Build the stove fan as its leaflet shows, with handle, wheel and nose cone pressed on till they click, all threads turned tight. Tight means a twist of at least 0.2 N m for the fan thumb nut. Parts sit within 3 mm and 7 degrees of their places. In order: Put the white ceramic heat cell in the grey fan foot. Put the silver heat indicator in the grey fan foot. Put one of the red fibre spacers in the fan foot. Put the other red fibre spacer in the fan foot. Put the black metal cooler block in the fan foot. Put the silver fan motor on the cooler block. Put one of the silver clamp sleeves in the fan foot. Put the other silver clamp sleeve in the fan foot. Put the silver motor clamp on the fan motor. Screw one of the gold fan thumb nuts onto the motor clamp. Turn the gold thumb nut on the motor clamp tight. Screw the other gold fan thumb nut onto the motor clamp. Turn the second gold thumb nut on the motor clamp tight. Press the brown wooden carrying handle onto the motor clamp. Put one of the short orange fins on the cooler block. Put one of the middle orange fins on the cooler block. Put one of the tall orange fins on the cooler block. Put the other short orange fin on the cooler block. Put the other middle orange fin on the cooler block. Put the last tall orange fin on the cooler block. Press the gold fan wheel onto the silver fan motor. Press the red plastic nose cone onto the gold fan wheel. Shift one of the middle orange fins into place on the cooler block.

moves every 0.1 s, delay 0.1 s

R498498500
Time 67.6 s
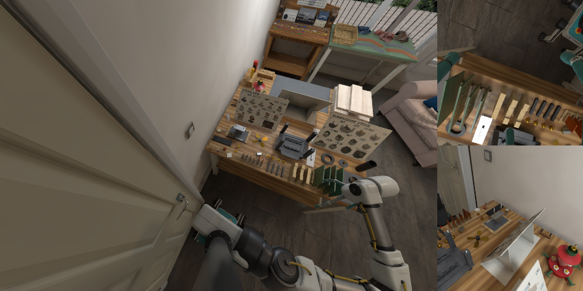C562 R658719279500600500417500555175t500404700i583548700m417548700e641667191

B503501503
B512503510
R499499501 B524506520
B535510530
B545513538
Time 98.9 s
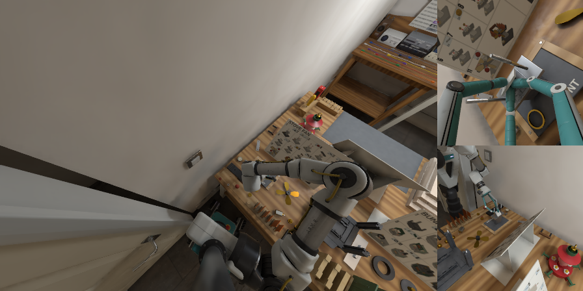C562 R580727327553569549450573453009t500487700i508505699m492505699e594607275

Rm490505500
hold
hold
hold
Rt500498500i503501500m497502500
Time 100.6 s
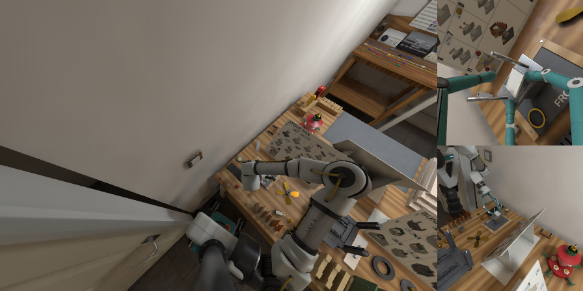C562 R580727328553569549450573453053t500467700i529516699m472517700e593607276

R500498503491500509500e520494480
R502497504488500513500i498501500
R503498503487500515500i497501500
R502498504487500515500
R502498504487500515500i497501500
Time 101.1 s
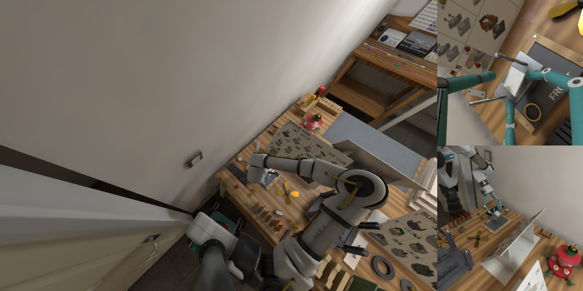C562 R580728329542583538440556443053t500467700i530517700m472516699e603606266

R502498504487499515500
R502499504487499516500
R502499504487499516500i496500500e527519482
R502499504487500516500
R502500504487500515500
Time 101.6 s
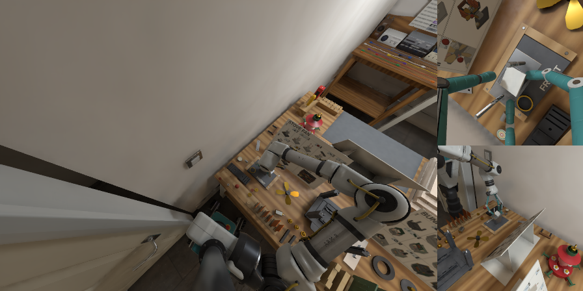C562 R580729329522595521431530435054t500467700i530517700m472517699e614612258

R501500504487500515500i495499499
R499500501491500511500
R496500498495500506500i494500499
R493499495i494500498
R492499494i494500499
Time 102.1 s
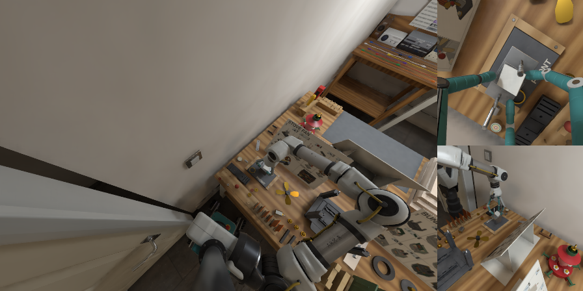C562 R578729329508599509428512432053t500467700i528518700m472517699e618619257

Ri496499499
Ri501499500
Ri504500501
hold
hold
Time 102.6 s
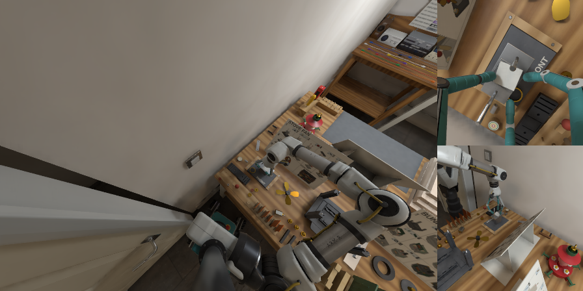C562 R578729328508599509428512432052t500467700i527516699m472517699e619618257

R498498496502500497500t500506500i495497500m505497500
R497497492505501494500t500512500i490494500m510494500
R497495489507501491500t500512500i489494500m510494500
R497495489508502491500t500506500i491494500m510494500e495488497
R498496492t500505498i494496498m506497498e500497497
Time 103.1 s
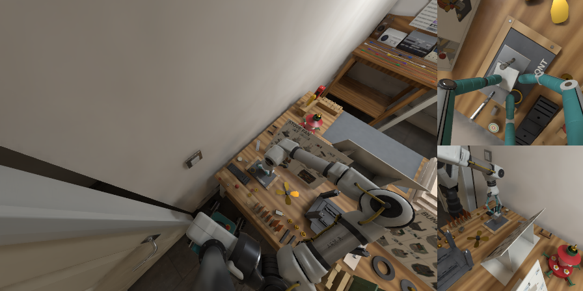C562 R578728325516597515428522434027t500480700i517510700m482510699e617614256

R498499495t500503500i499499500m501499500e505507498
Rt500502499i498499499m502499499e505507498
R498500498500500499500t500506499i492495498m508495498
Rt500501500i499500500m500500501
R498500498t500505499i494497498m505497498
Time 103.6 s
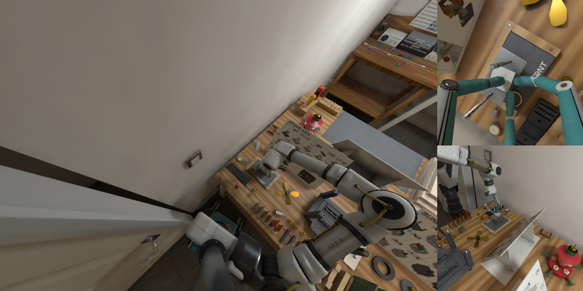C562 R578728324519597517428526435014t500485698i510506698m488507698e618615255

Rt500498501i505503502m496502502
R499501498
hold
R499500498
R500500499
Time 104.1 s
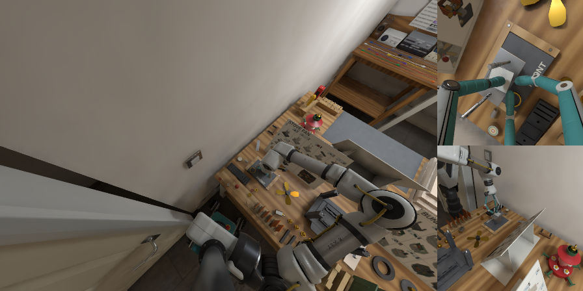C562 R578729323519597517428526435019t500484699i514508699m486508700e618615255

R500500501
R500499502
R500499503
R500499503
R499499503
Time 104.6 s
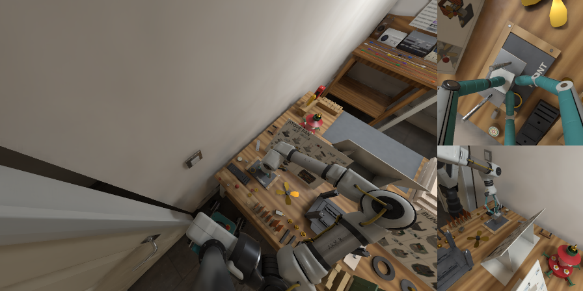C562 R578729324519597517428526435019t500484699i514508699m486508700e618615256

R499499503
hold
R499499502
R499499503
hold
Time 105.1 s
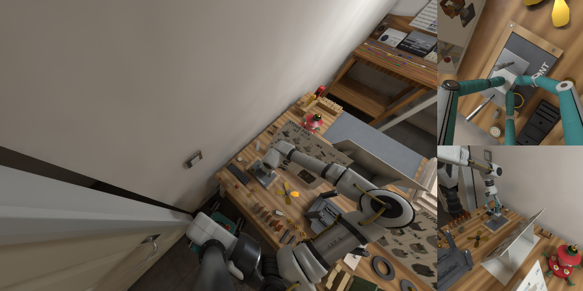C562 R579729325519597517428526435019t500484699i514508699m486508700e617615256

R499499502
hold
R499498501
R498498499
R496497498m499499500
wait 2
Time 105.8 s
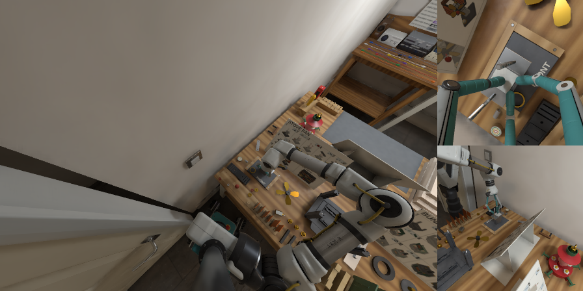C562 R578728326519597517428526435020t500484699i515509700m486508700e617615256

hold
hold
R491496498t500496501i502501500m497502500
R481494497499499501500t500491501i507504500m493505500
R466496498498498502500t500488500i510505500m490506500
